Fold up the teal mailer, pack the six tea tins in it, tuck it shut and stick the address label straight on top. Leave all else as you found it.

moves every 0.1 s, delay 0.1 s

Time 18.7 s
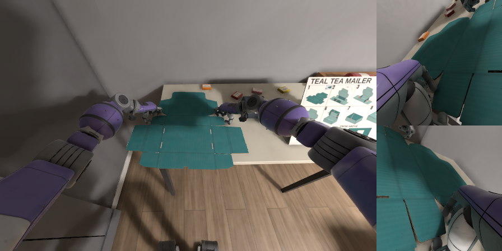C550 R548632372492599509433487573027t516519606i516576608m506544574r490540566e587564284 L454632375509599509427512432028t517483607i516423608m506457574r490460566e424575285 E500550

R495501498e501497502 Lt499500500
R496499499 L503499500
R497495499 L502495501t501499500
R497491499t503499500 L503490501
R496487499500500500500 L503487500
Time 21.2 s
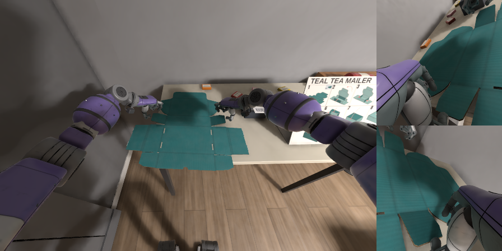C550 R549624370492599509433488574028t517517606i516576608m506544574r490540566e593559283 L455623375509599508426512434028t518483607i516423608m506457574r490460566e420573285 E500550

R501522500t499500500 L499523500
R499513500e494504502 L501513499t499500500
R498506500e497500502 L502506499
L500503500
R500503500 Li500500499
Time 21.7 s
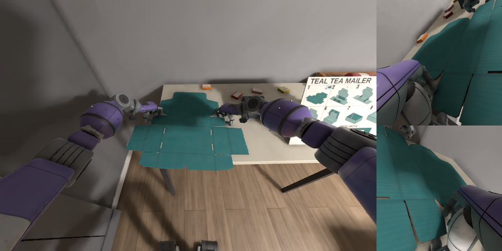C550 R549631370492599509433488574028t516517606i516576607m506544574r490540566e590563283 L455632375509599509426513434028t516483607i516423608m506457574r490460566e424575285 E500550

hold
hold
Li499501500
R500503499501500501500 L501500500502500497500
R500502498503501503500 L501499500507501491500
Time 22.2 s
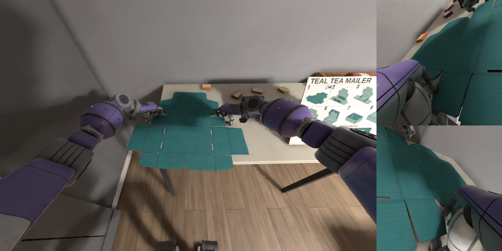C550 R549631370492599509433488574028t516517606i516576607m506544574r490540566e590563283 L455632375509599509426513434028t516483607i516424607m506457574r490460566e424575286 E500550

R498502497503501504500 L502499499509501490500
R494502498 L505500499
R493499499500500500500 L508496500500500500500i500499500
R494493499497500498500 L507489501496500504500
R494486500497500497500 L507483501494500506500t503499500
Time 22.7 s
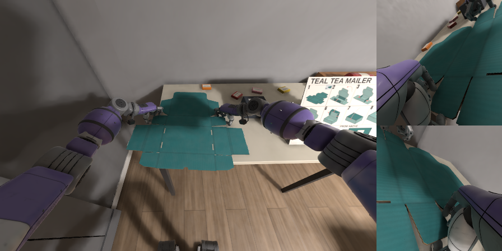C550 R547630370490599512434484574028t515517607i516576607m506544574r490540566e591564281 L457631375518597516427524436028t514483607i516424607m506457574r490460566e423578282 E500550

R494481501498500498500 L507482500494499507500
R491479500499500501500 L510481500495500504500
R488478500500500504500 L513479500497500499500
R489482501500500505500 L512482500499500496500
R493491500
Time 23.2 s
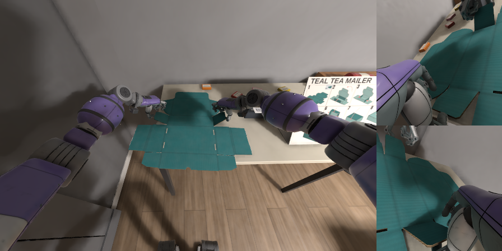C550 R544622370490599509435486574028t516517607i516576608m506544574r490540566e593559283 L461622375512599508426514434028t517483607i516423607m506457574r490460566e422574285 E500550

R498498500500500501500 Lt500499499
L500500500
hold
R499500500 L502499500
R496498500500500502500t500501500 L507496500t500501500
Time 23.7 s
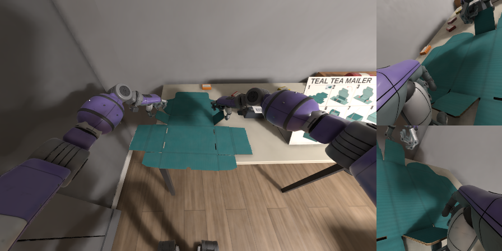C550 R542619370487599510435484574028t516517607i516576608m506544574r490540566e593559283 L462619375514599508427516434027t517482606i516423607m506457574r490460566e422574285 E500550

R493495500500500505500 L514492500500500499500t499501500
R491493501500500507500 L518489499499500494500
R489492501500500509500 L520489499499500490500
R487492501501500510500 L521491499499500488500
R485494500501500509500e497504500 L523494499500500489500
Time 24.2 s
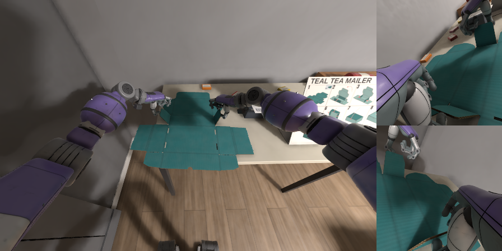C550 R537616370476597510437477574028t515517607i516576608m506544575r490540566e592560282 L470615374523597507428522434028t515483606i516423607m506457574r490460566e423574285 E500550

R483495501500500509500t502501499m500499499 L526499499500500490500t501500500
R482498501500500507500 L526504499500500492500
R478507500500500504500 L528511499
R476513501t502501499 L526515499
R477519501 L524520499t501501500
